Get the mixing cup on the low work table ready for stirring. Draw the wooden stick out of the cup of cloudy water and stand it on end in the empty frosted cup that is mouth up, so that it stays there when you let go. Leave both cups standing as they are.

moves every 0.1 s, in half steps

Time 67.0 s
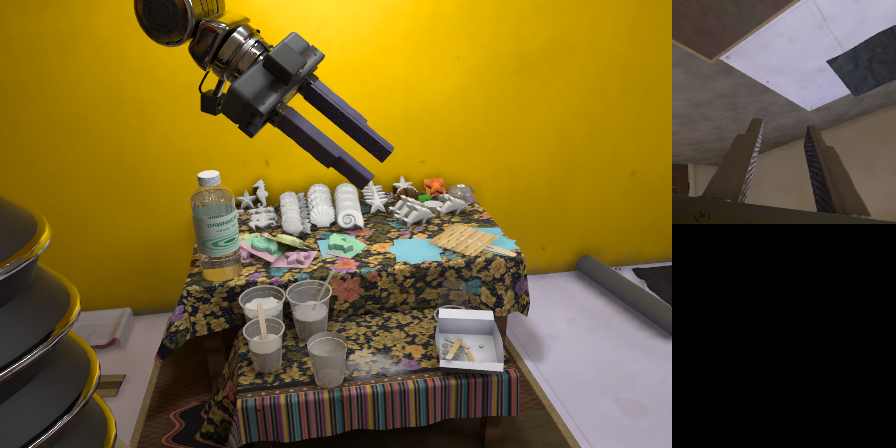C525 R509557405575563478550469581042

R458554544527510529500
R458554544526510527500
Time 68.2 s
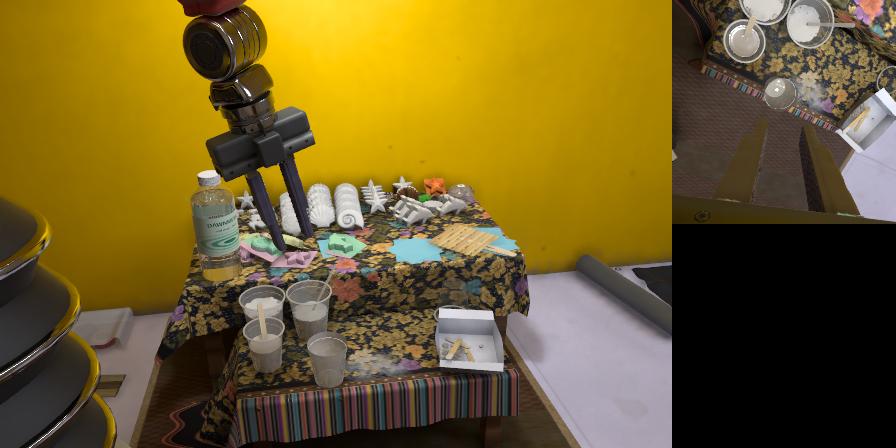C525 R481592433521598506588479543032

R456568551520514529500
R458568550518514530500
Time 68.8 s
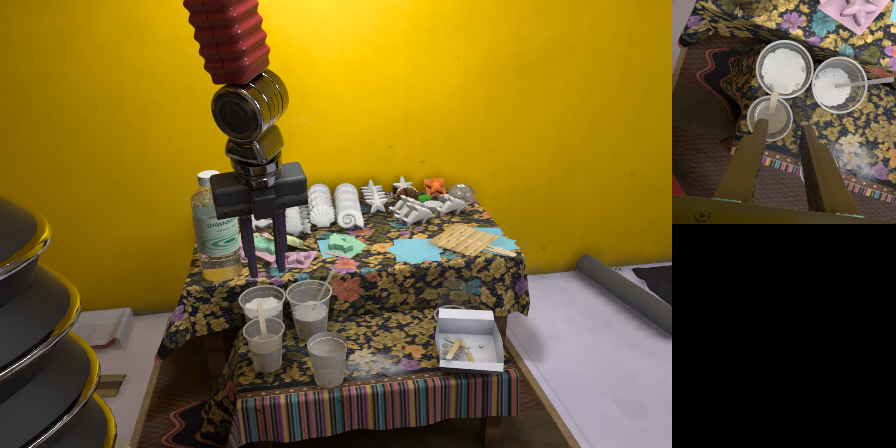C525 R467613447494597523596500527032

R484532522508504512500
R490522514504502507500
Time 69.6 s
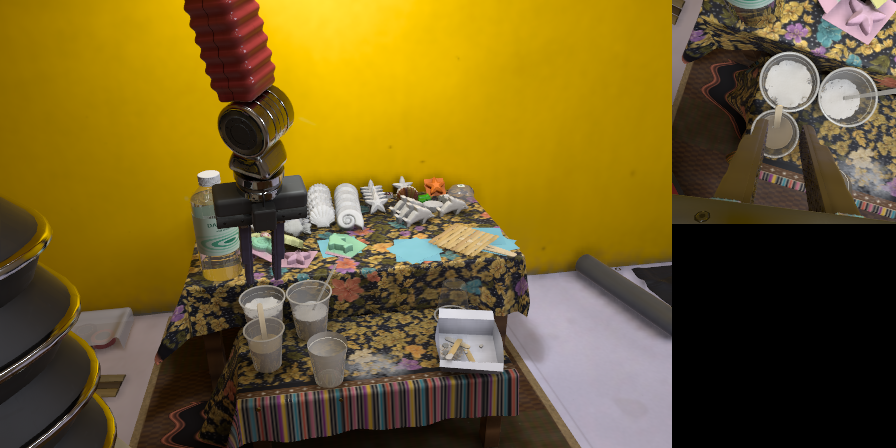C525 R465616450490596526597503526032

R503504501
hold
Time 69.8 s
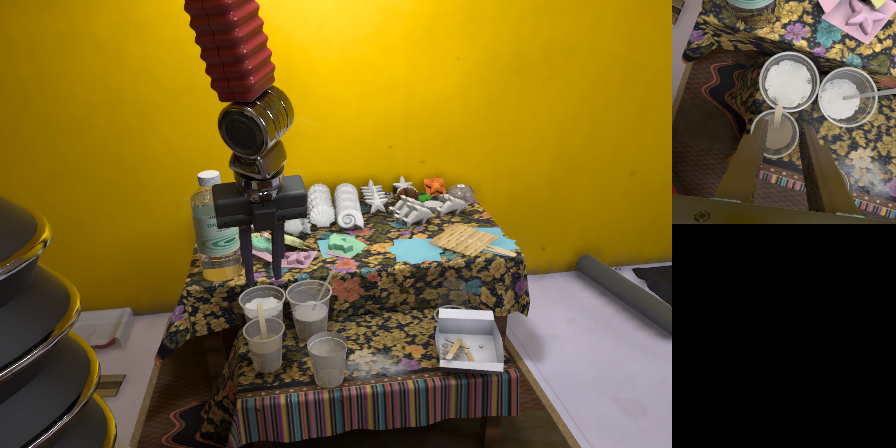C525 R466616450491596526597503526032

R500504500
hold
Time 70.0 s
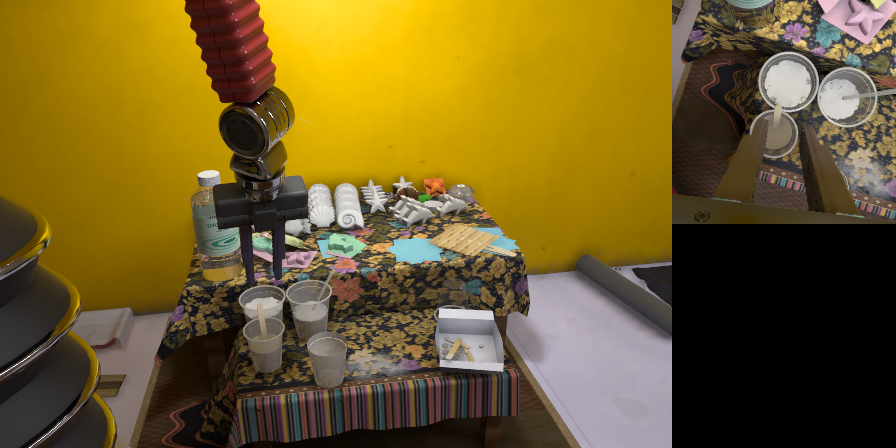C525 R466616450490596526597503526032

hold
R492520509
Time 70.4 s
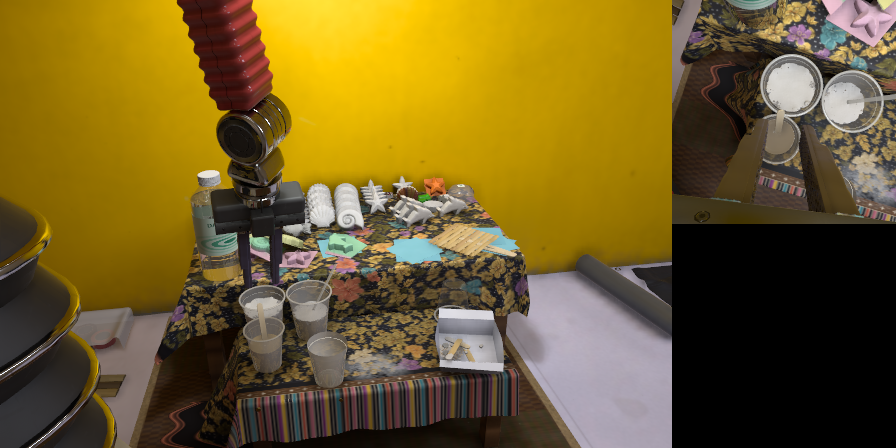C525 R464619451490596526596503526032

R487550519
R491546516
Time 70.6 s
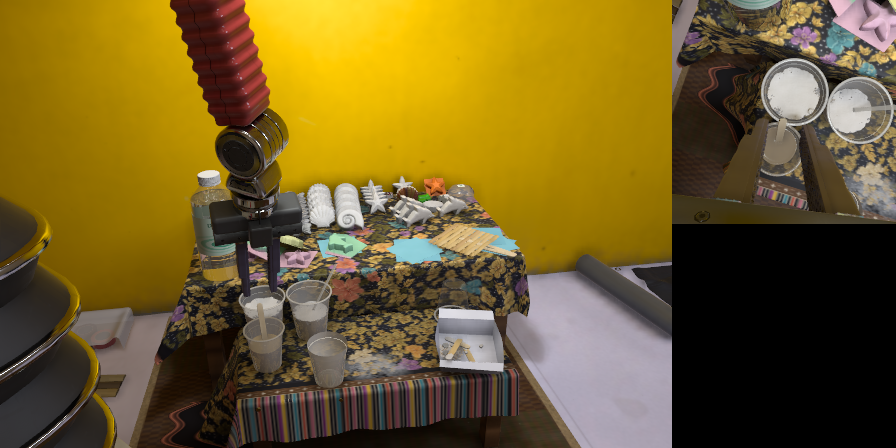C525 R462625453490596526596502528032

R496542512
R499534511
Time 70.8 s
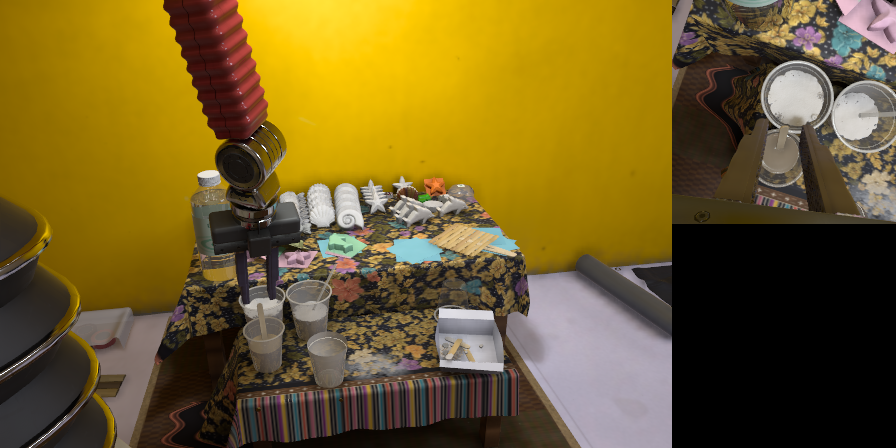C525 R462630454490596526596502528032

R499528509
R500522506
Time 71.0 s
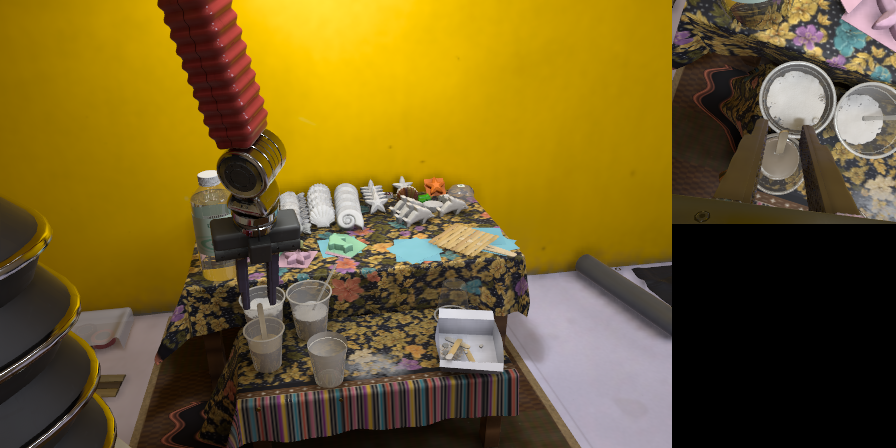C525 R461632455490596526596502528032

R499516504
R499510503
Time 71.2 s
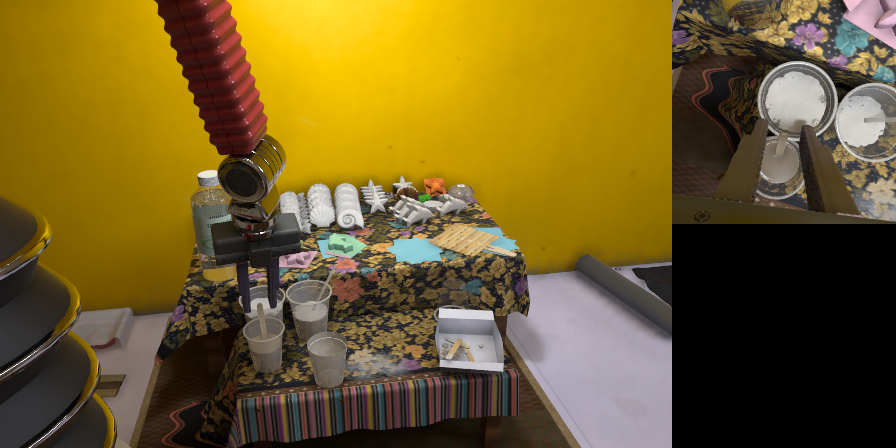C525 R461634456490596526596502528032

R501504502
hold
R503502501500500500468
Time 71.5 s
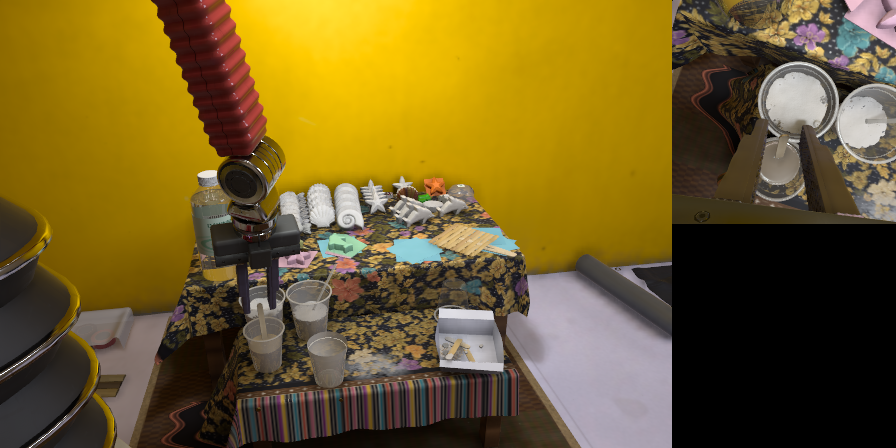C525 R461634456490596526596502528032

hold
R500502500
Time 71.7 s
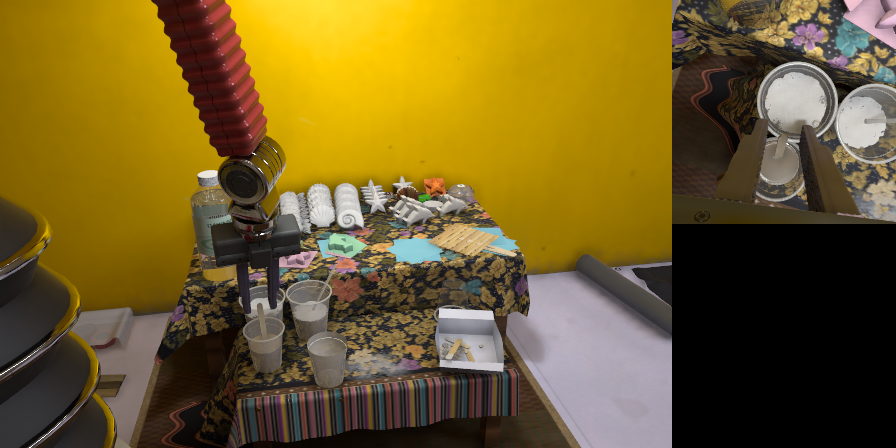C525 R461634456490596526596502528032

hold
hold
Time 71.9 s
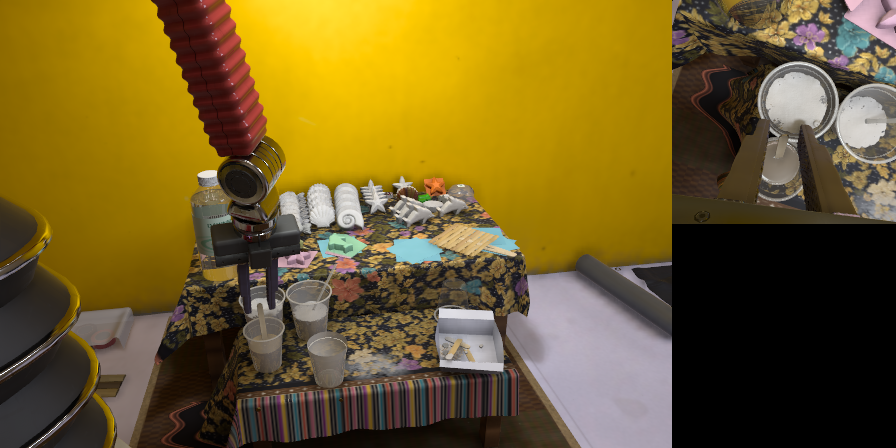C525 R461634456490596526596502528024

hold
hold
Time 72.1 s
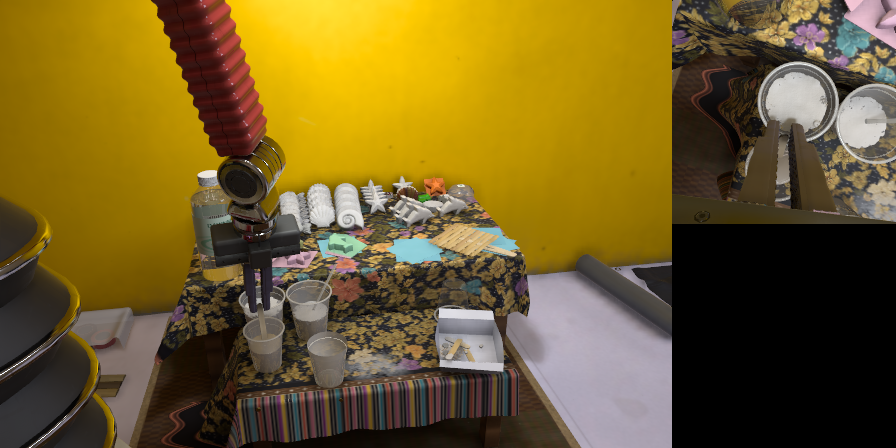C525 R461634456490596526596502528011

hold
hold
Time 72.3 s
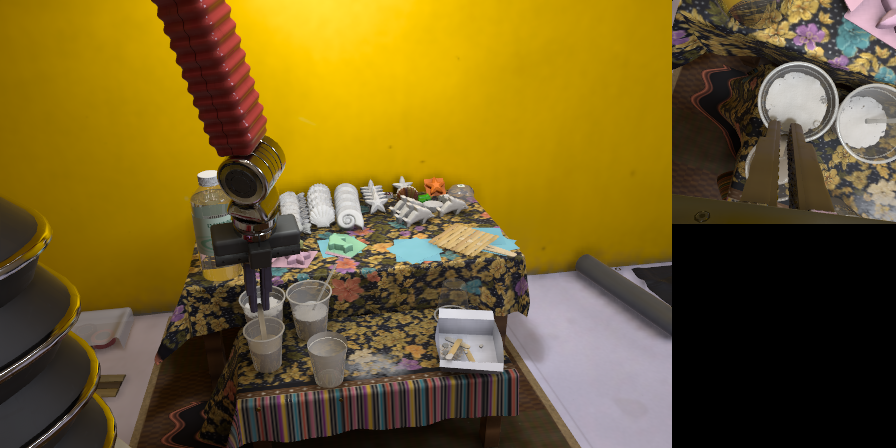C525 R461634456490596526596502528008

hold
hold
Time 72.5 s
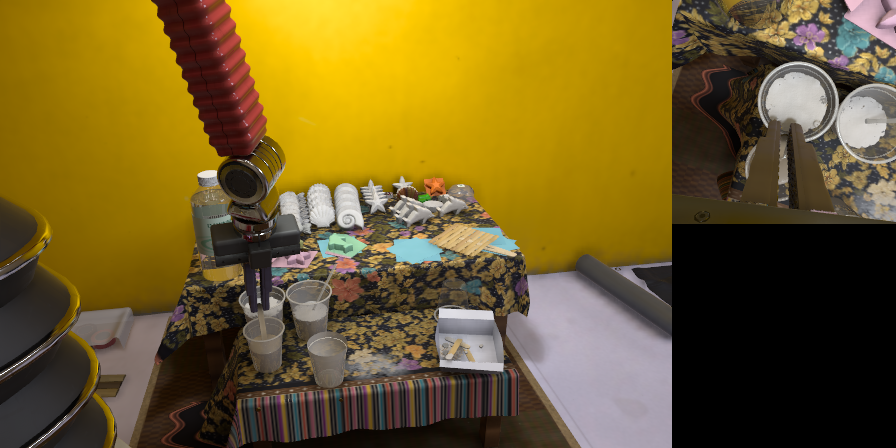C525 R461634456490596526596502528008

hold
R501490502
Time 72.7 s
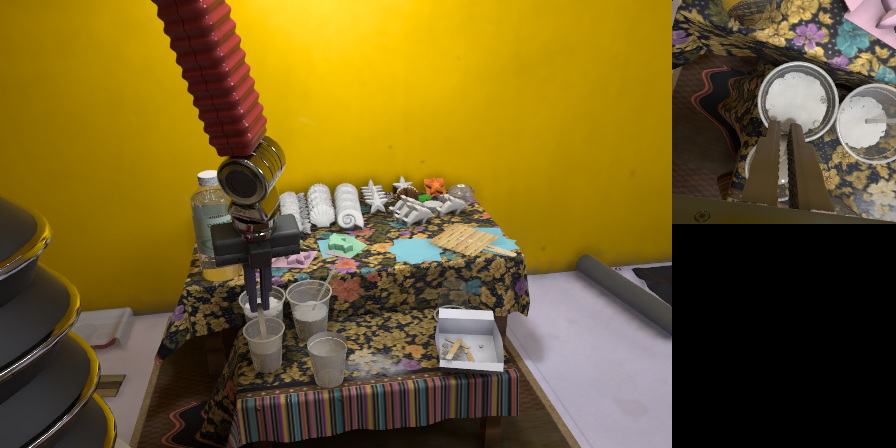C525 R461634456490596526596502528008

R501474502
R499458504
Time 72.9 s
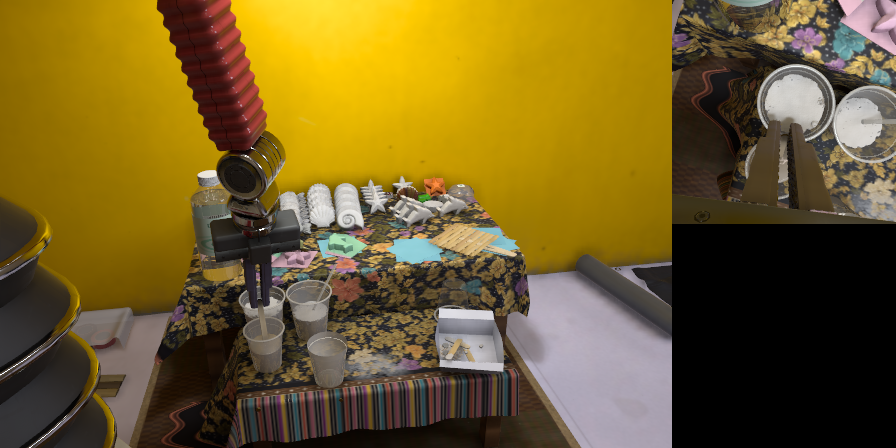C525 R461633456491596526596502528008

R497448503
R499440503
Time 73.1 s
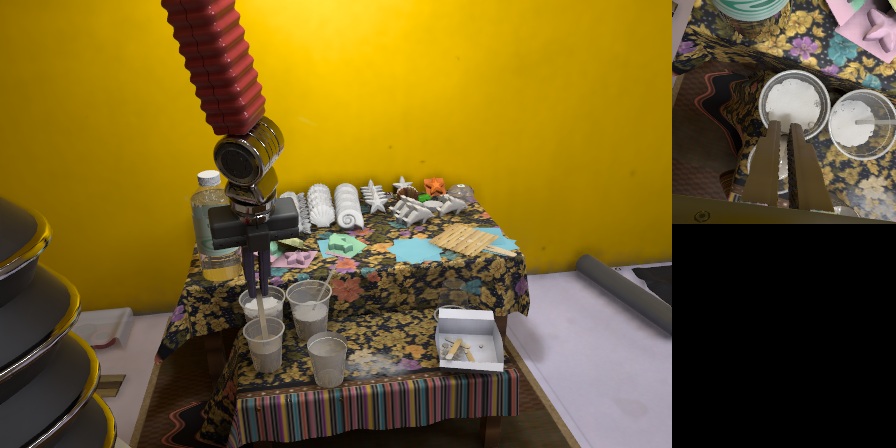C525 R461626457491596526596502527008

R501436502503500501500
R511432496505498503500
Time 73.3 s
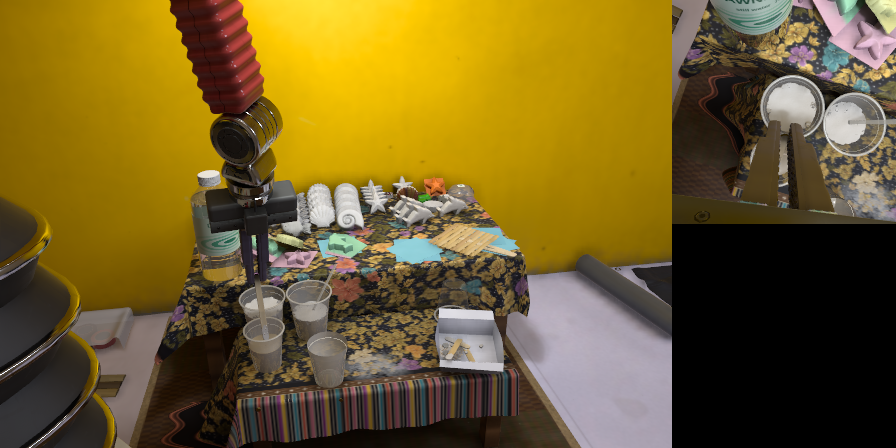C525 R461619457491596527596501527008

R528432489508498504500
R555450475509500503500
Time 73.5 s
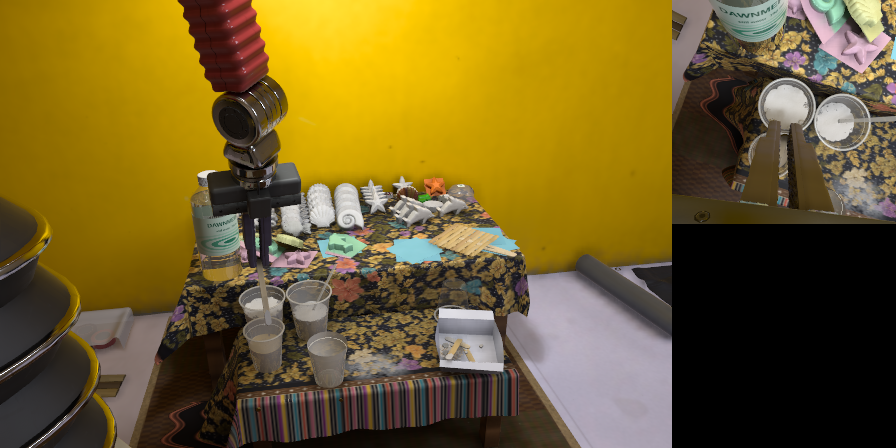C525 R464611456490595530596501528008

R575472465509500503500
R578490463509500503500
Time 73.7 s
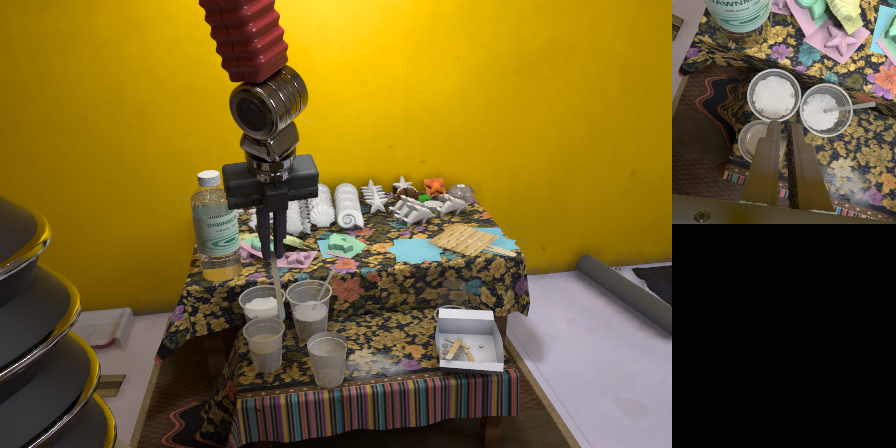C525 R471608452489594533596501528008

R573498467507500502500
R560508472506500500500
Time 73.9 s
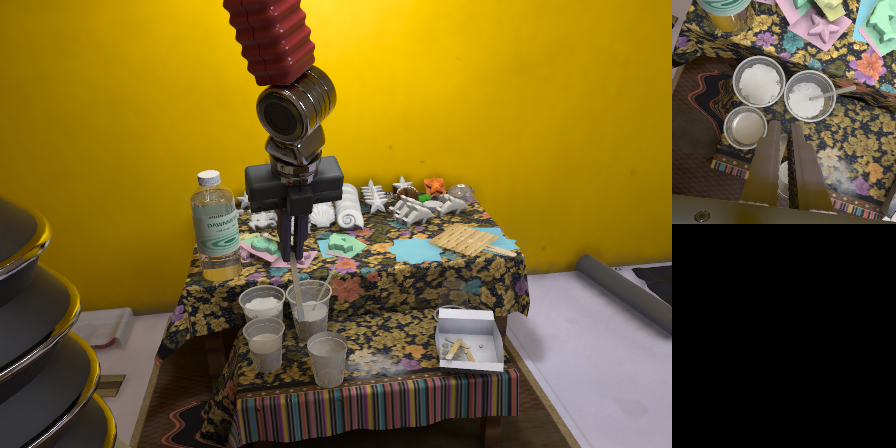C525 R477607450488593535596502528008

R549516477504500501500
R534522487
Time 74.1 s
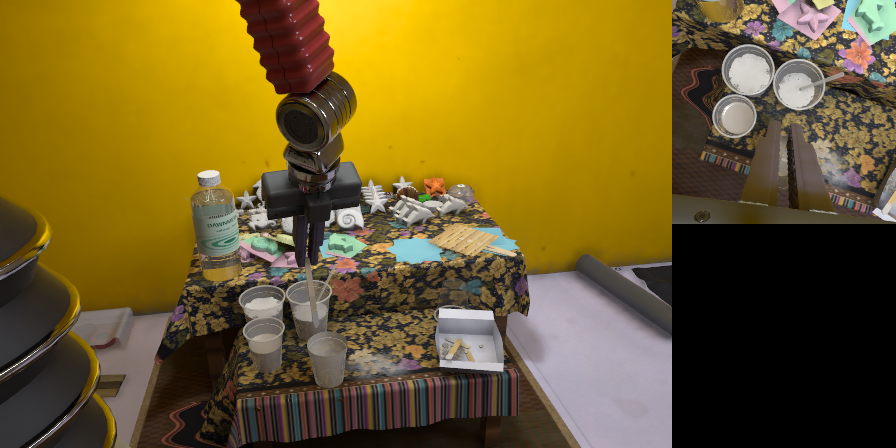C525 R484608446487592538596501529008

R521522493
R508516499
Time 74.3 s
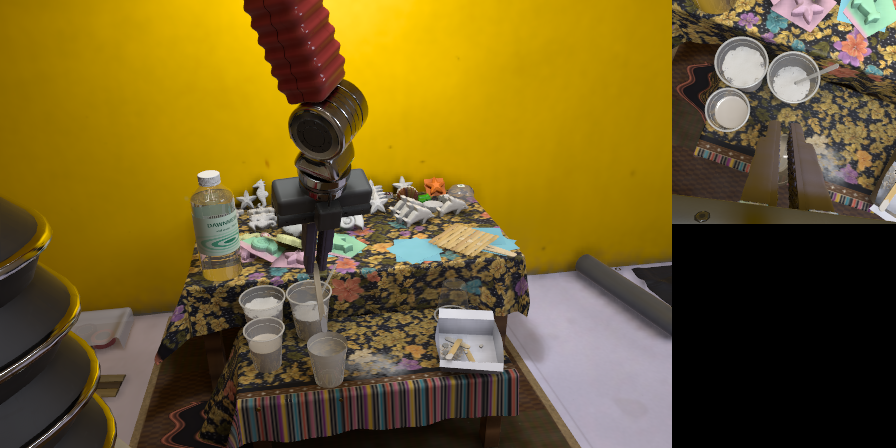C525 R487611446487592538596502529008

hold
hold
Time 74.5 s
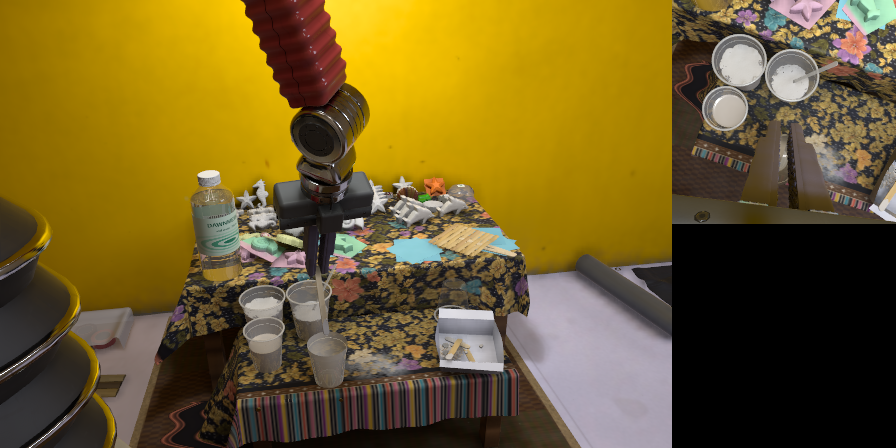C525 R487611446488592538596501528008

hold
R501522497
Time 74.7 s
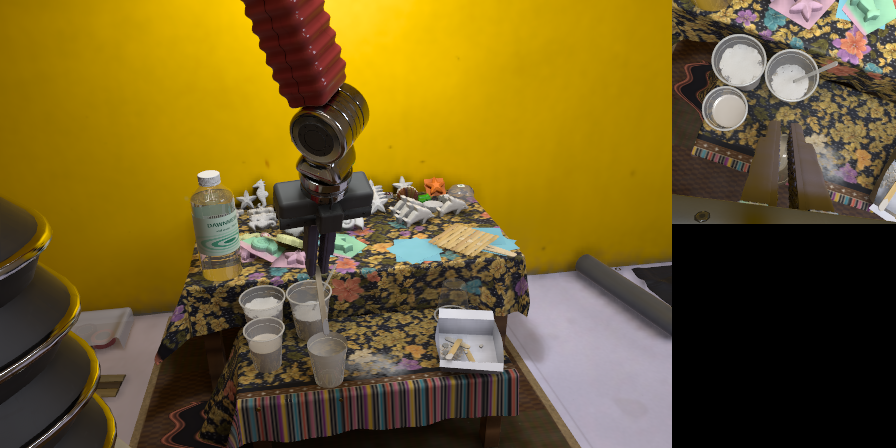C525 R487611446488592538596501528008

R501542497501502502500
R501552496
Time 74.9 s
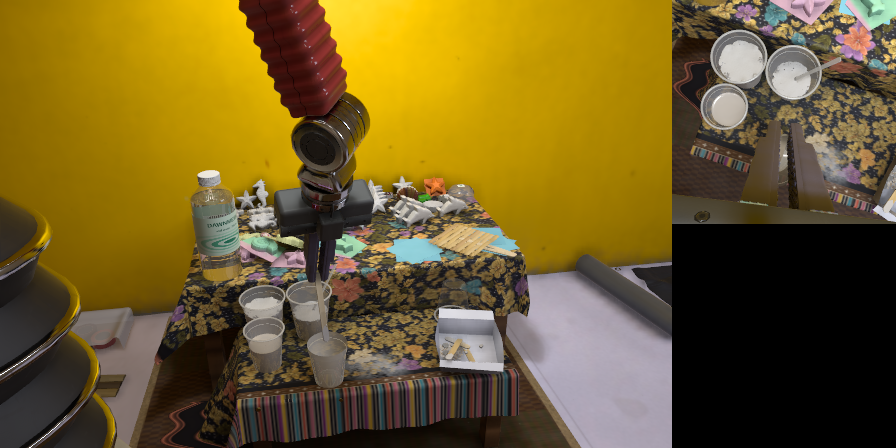C525 R487614445487592538596502528008

R503552495
R503550495
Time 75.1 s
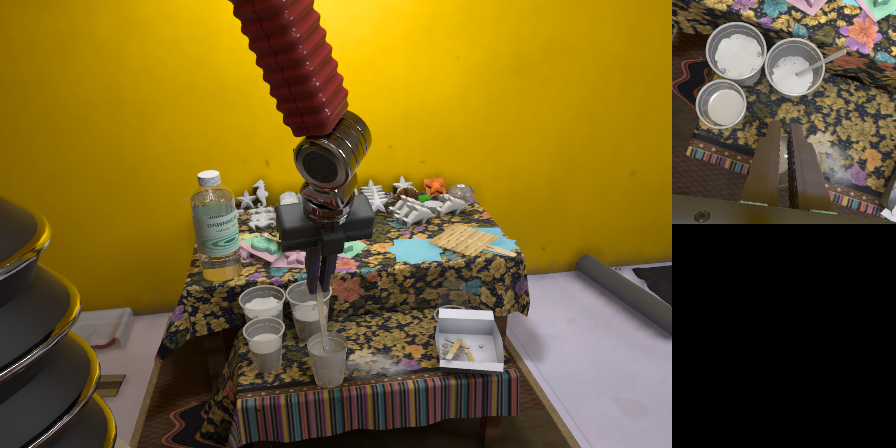C525 R487620445487592538596502528008

R501546497
R501540497
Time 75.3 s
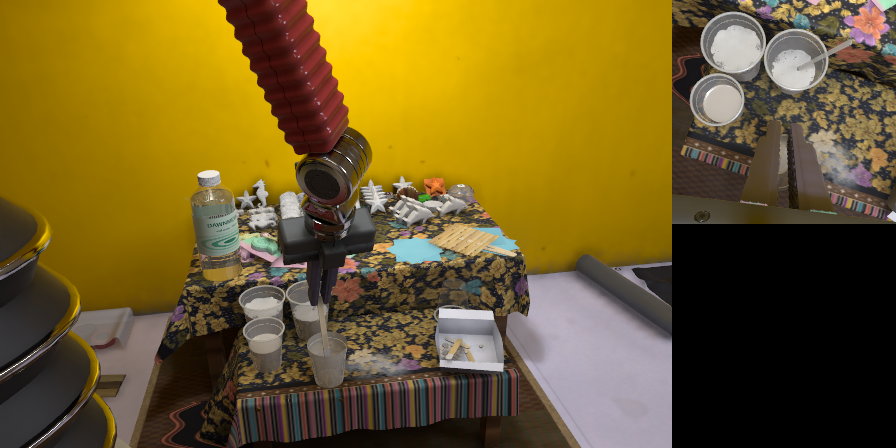C525 R487625444487592538596502528008

R501536497
R501530497
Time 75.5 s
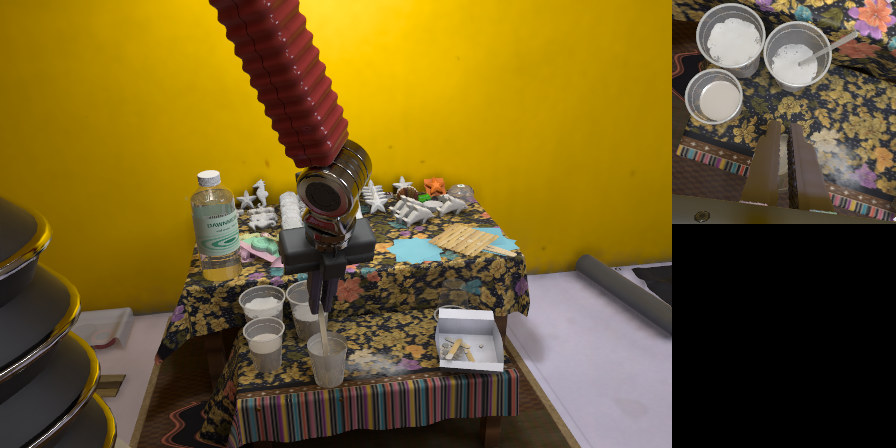C525 R487629444487592538596502528008

R499524498
R502518499
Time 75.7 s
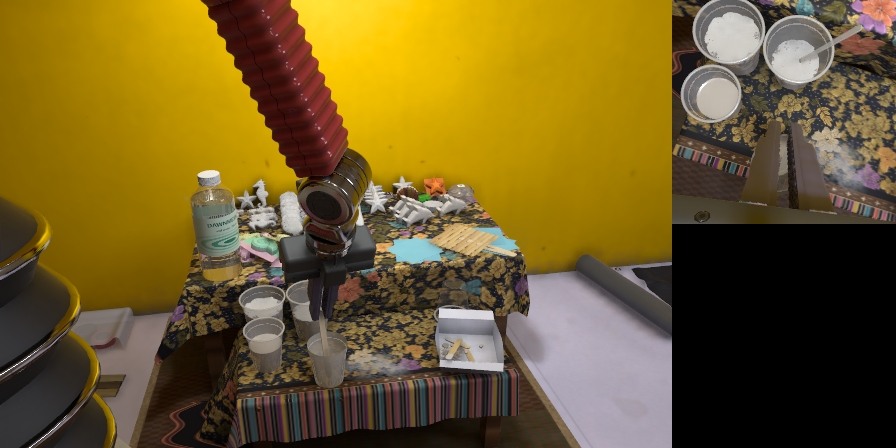C525 R487631444487592538596502528008

R502514499
hold
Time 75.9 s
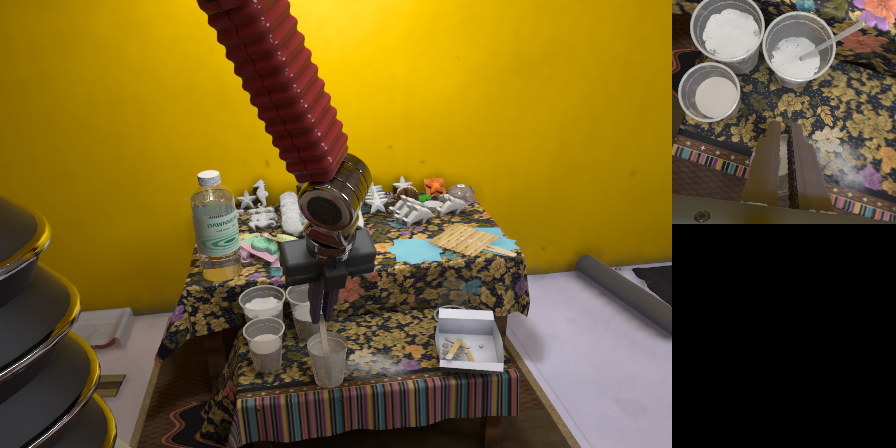C525 R487632444487592538596502527008

hold
hold
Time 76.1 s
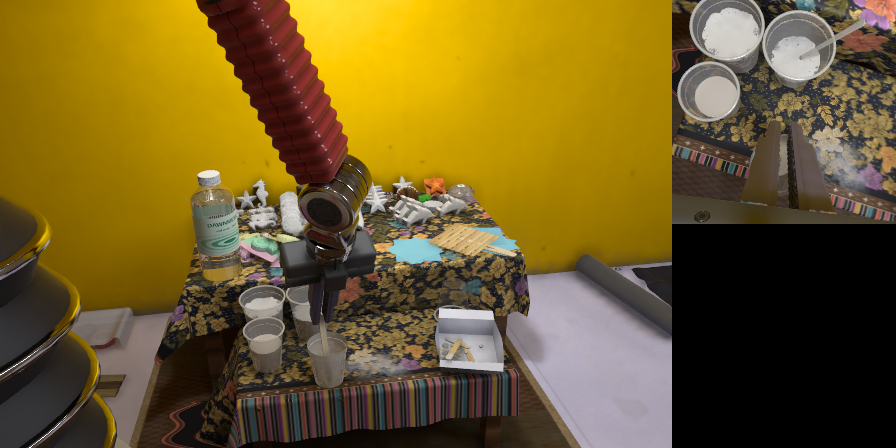C525 R487633444487592538596502527008

R500504500500500500522
hold
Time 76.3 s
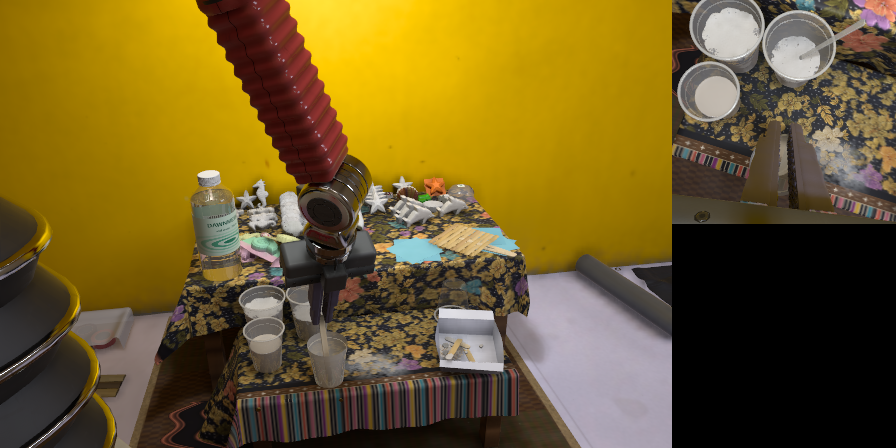C525 R487633444487592538596502527008

hold
hold
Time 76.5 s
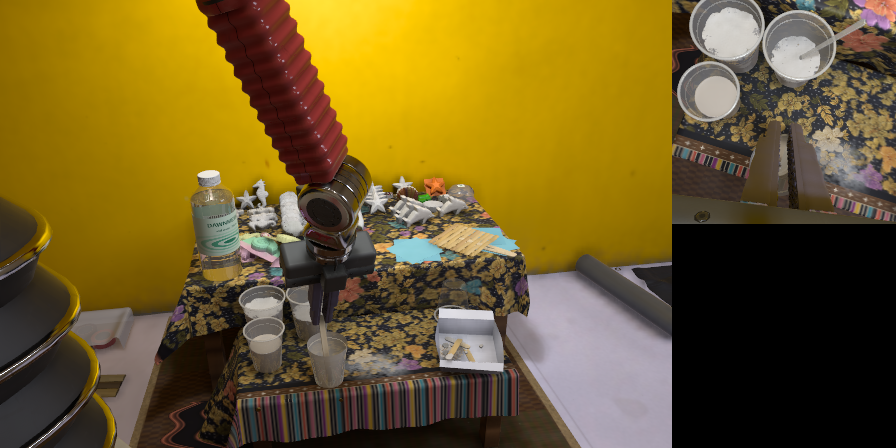C525 R487633444487592538596502527012

hold
hold
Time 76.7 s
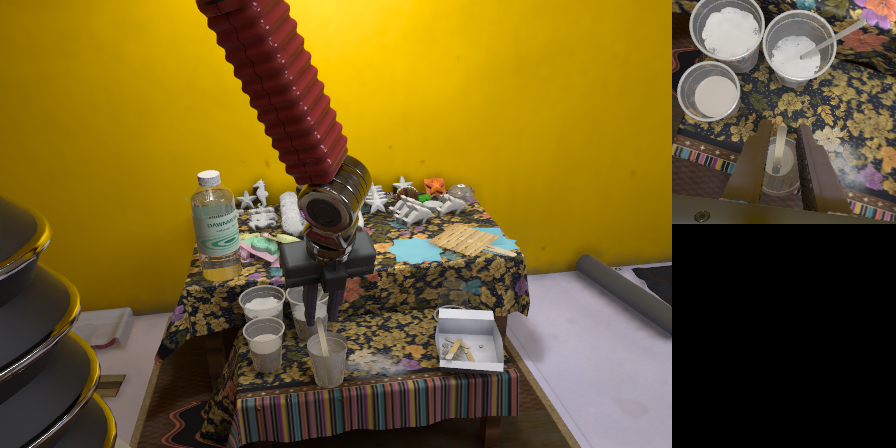C525 R487633444487592538596502527030

hold
hold
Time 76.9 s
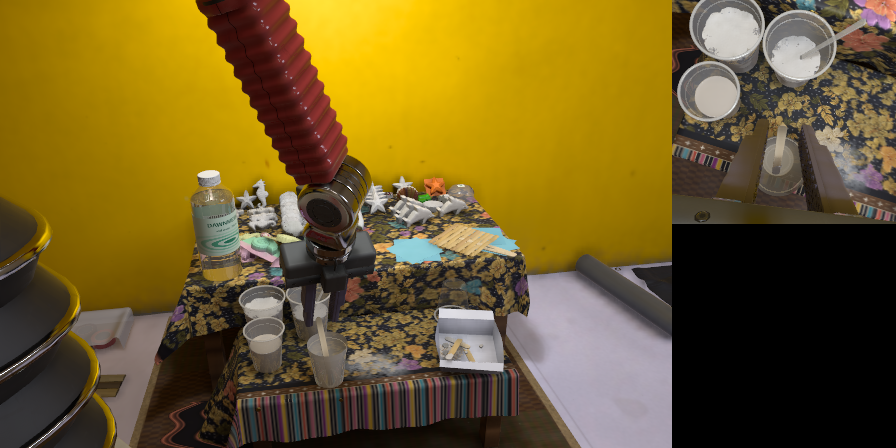C525 R487633444487592538596502527030

R501494497498500501510
R502482493
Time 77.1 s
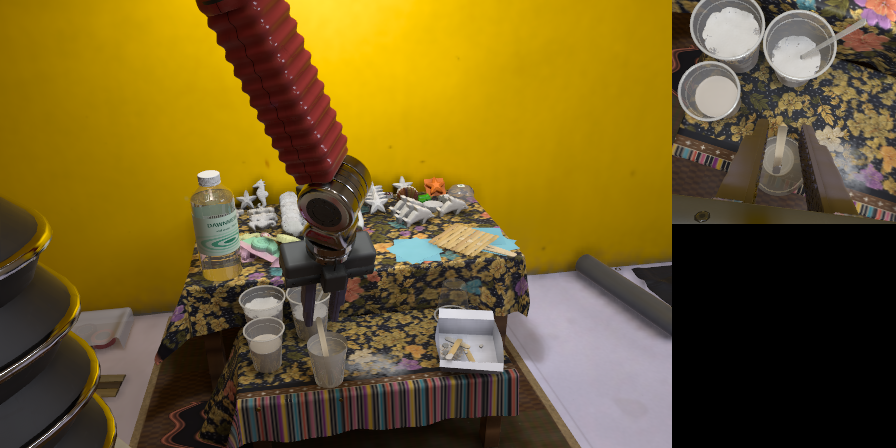C525 R487632443487592538596502527030

R506468487500500500540
R508456480500500500540
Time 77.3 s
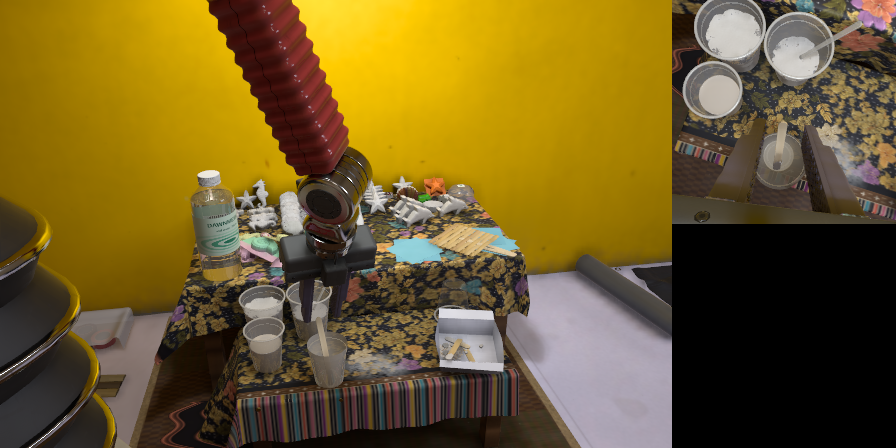C525 R488629442488592538596502527041

R509444476500500500540
R510436473500500500540
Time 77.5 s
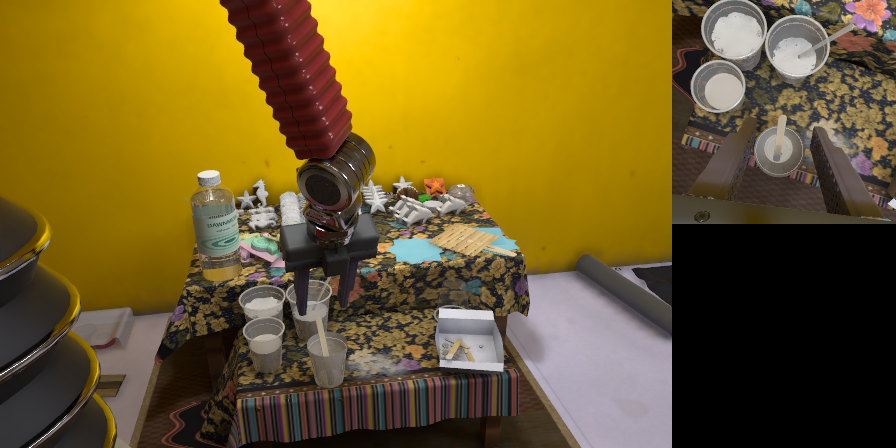C525 R488625440488592538596502527054

R510438473
R507446477
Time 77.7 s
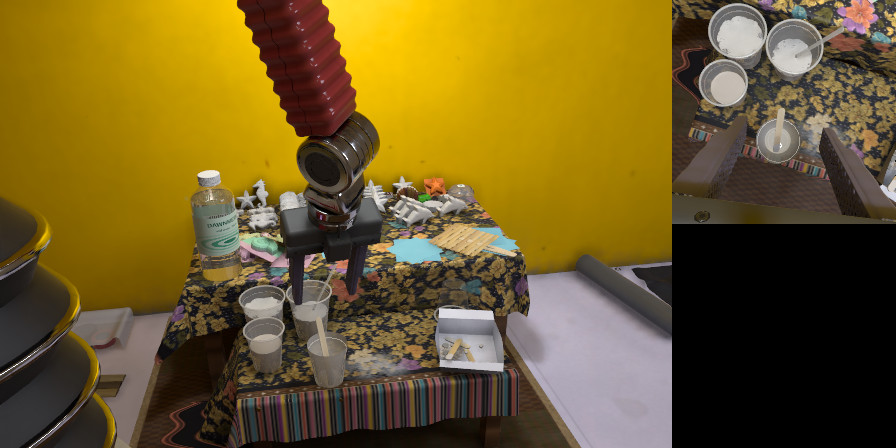C525 R490617437488592538596501527072

R504456480
R505466484
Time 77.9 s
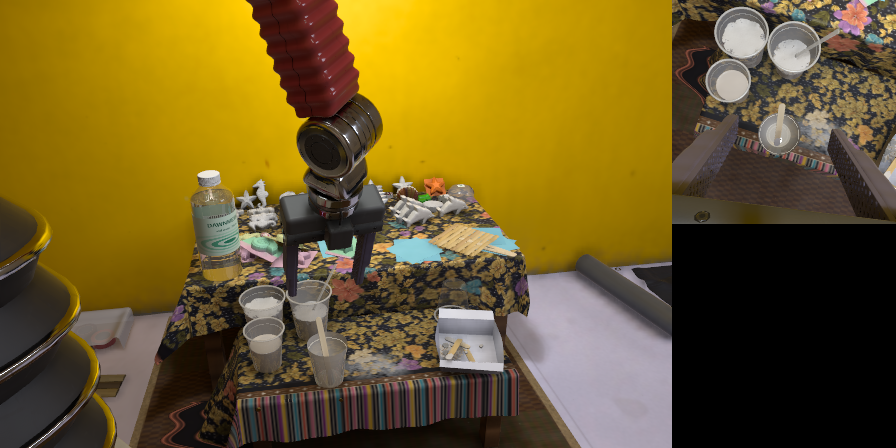C525 R490611435488592538596501527090

R503478491
hold
